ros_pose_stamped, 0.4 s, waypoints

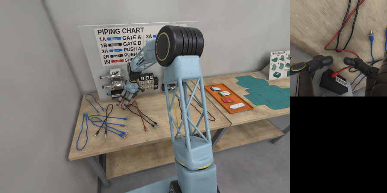R 775 78 95, 7 13 -99, -65 75 5, 26, tips 0 -26 158, 30 124 157, 0 23 160, -30 124 157. Base. Head -16 40. Camera 22 180 750, 74 -21 -64, -28 -96 0
pose: {position: {x: 0.7746, y: 0.0776, z: 0.0951}, orientation: {x: -0.347, y: 0.935, z: 0.050, w: 0.056}}
gripper: {position: 0.0255}
thumb: {thumb_x: 0.0000, thumb_y: -0.0258, thumb_z: 0.1578}
index: {index_x: 0.0303, index_y: 0.1240, index_z: 0.1575}
middle: {middle_x: 0.0000, middle_y: 0.0231, middle_z: 0.1597}
ring: {ring_x: -0.0303, ring_y: 0.1244, ring_z: 0.1568}
base: {forward: 0.0000, left: 0.0000, turn_left: 0.000}
head: {pan: -0.281, tilt: 0.698}

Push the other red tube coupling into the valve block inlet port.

pose: {position: {x: 0.7684, y: 0.0742, z: 0.0701}, orientation: {x: -0.351, y: 0.935, z: 0.036, w: 0.025}}
gripper: {position: 0.0161}
thumb: {thumb_x: 0.0000, thumb_y: -0.0221, thumb_z: 0.1568}
index: {index_x: 0.0303, index_y: 0.1215, index_z: 0.1594}
middle: {middle_x: 0.0000, middle_y: 0.0192, middle_z: 0.1579}
ring: {ring_x: -0.0303, ring_y: 0.1219, ring_z: 0.1593}
base: {forward: -0.0002, left: 0.0000, turn_left: 0.000}
